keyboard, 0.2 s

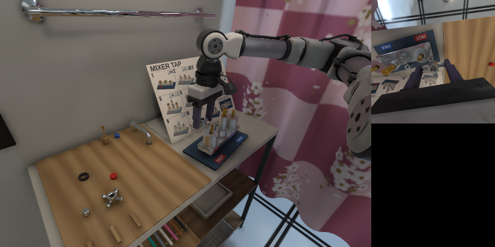R 69 301 504, 0 100 -1, -65 -1 -76, 55. Base. Camera 451, 3 53 85, 100 -5 0

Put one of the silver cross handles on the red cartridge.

> d22 r4 w9 x10
